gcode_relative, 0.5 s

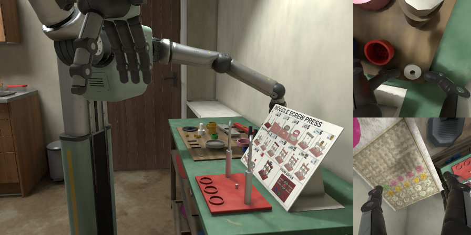R 376 -545 440, 0 0 -100, 0 100 0, 126, tips 0 -75 145, 23 74 147, 0 74 147, -23 74 147. L 645 420 11, -1 0 -100, 82 58 -1, 46, tips 0 32 129, 23 -102 129, 0 -31 130, -23 -102 129. Base. Camera 599 -892 469, -32 92 -22, 94 33 -1

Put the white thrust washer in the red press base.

T1 G91 G1 X-0.4 Y-0.1 Z0.1
T2 G91 G1 X0.0 Y-0.8 Z-4.2 A0.0 B0.0 C0.0 S43.2
T2 M100 (thumb) 0.0 -3.0 0.8
T2 M100 (middle) 0.0 1.1 0.6
